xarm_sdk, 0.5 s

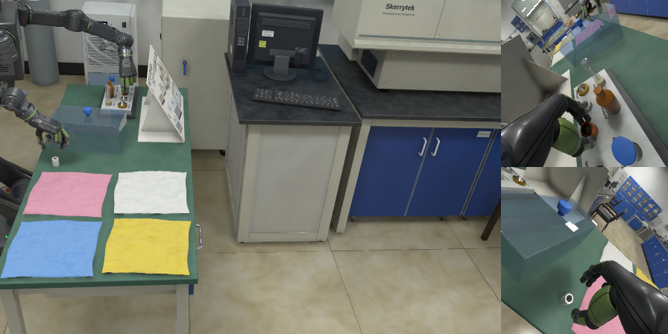R 177 -482 890, -1 0 -100, 99 -11 0, 50, tips 15 14 124, 24 79 125, 6 79 125, -10 40 66, -22 39 59. L 509 8 863, 1 0 -100, 7 100 0, 25, tips 16 -24 125, 24 -64 125, 6 -65 125, -10 -43 56, -22 -41 51. Base. Camera 217 -2219 1918, 33 77 -55, 94 -34 9
right.set_servo_cartesian([177.2, -482.0, 889.8, -179.7, 0.3, 84.0])
right.set_gripper_position(443)
right.move_thumb(14.8, 14.2, 124.4)
right.move_index(23.9, 79.4, 125.4)
right.move_middle(6.1, 79.1, 125.1)
right.move_ring(-9.8, 40.3, 65.9)
right.move_little(-21.7, 39.2, 59.4)
left.set_servo_cartesian([508.8, 7.6, 862.6, 179.8, 0.4, 176.2])
left.set_gripper_position(218)
left.move_thumb(16.0, -24.5, 125.2)
left.move_index(23.9, -63.7, 125.2)
left.move_middle(5.8, -64.6, 125.1)
left.move_ring(-9.9, -42.8, 55.8)
left.move_little(-21.7, -41.3, 51.1)
base.move(0.0, 0.0, 0.0)

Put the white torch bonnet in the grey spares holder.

right.set_servo_cartesian([177.5, -482.1, 889.7, -179.8, 0.3, 84.0])
right.set_gripper_position(440)
right.move_thumb(14.6, 13.7, 124.4)
right.move_index(23.9, 80.0, 125.4)
right.move_middle(6.1, 79.9, 125.1)
right.move_ring(-9.8, 40.7, 65.3)
right.move_little(-21.5, 39.2, 59.4)
left.set_servo_cartesian([508.9, 7.6, 861.8, 179.7, 0.4, 176.2])
left.set_gripper_position(377)
left.move_thumb(14.7, -18.0, 124.0)
left.move_index(23.9, -74.7, 125.2)
left.move_middle(5.8, -75.6, 125.1)
left.move_ring(-9.8, -41.2, 62.9)
left.move_little(-20.9, -39.6, 57.2)
base.move(0.1, 0.1, 0.0)
